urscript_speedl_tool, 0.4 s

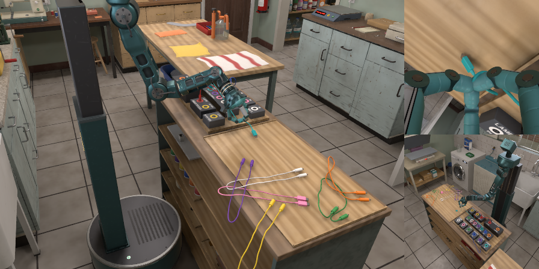R 199 751 1270, 45 89 -9, -37 28 89, 0, tips 0 -4 135, 7 4 136, -8 5 137. Base. Camera 1717, 1 54 84, 100 -1 0

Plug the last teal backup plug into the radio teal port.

speedl(in_tool([0.100, 0.040, 0.063, -0.07, 0.07, -0.01]), a=5)
rq_move(252)
set_thumb([0.000, 0.000, 0.000])
set_index([0.000, 0.000, 0.000])
set_middle([0.000, 0.000, 0.000])
set_base([0.000, 0.000, 0.000])
